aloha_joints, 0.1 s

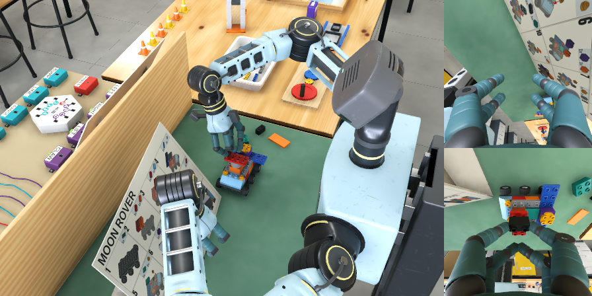R joints 105 40 -101 100 -61 97 -30, 398 -143 1042, -35 1 -94, -1 -100 0, 25, tips 18 -19 131, 19 23 131, -19 5 126, -19 -5 126. L joints 123 71 -104 131 -59 86 41, 331 184 1095, -8 -25 -97, 95 -32 1, 43, tips 19 30 131, 19 -29 131, -19 -30 131, -19 30 131. Torso joints 717. Base. Camera 39 718 1973, 29 -64 -71, -92 -39 -3
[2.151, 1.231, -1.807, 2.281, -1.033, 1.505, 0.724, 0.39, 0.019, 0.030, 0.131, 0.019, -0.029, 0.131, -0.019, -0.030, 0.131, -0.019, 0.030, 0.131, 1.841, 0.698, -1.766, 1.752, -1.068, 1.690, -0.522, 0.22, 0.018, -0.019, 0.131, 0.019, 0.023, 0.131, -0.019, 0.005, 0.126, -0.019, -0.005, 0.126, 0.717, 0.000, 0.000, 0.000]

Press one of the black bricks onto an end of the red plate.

[2.150, 1.230, -1.807, 2.281, -1.033, 1.505, 0.724, 0.39, 0.019, 0.030, 0.131, 0.019, -0.029, 0.131, -0.019, -0.029, 0.131, -0.019, 0.031, 0.131, 1.840, 0.697, -1.766, 1.752, -1.068, 1.689, -0.521, 0.09, 0.018, 0.004, 0.121, 0.019, -0.012, 0.115, -0.019, -0.011, 0.117, -0.019, 0.012, 0.117, 0.717, 0.000, 0.000, 0.000]
